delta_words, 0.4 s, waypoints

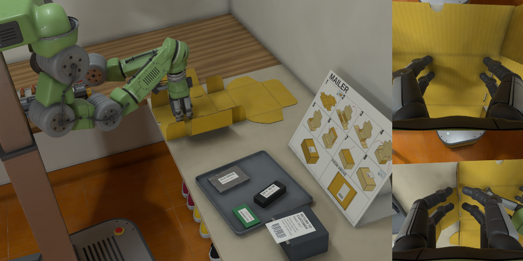R -157 1029 1512, 0 100 0, -30 0 95, 16, tips 18 -16 147, 18 16 146, -18 16 146, -18 -16 146. L -169 1116 1673, -4 100 -2, -31 0 95, 96, tips 19 56 146, 18 -56 146, -18 -57 147, -18 56 146. Base. Camera 1134, -6 59 81, 99 10 0

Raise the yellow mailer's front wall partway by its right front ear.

R down 37 away 1 tipaway 0 close 1t500501500i500500500m500501500r500499500 L left 3 down 10 tipleft 1 open 1t500500500i500500500m500498501r500503500 B500500500
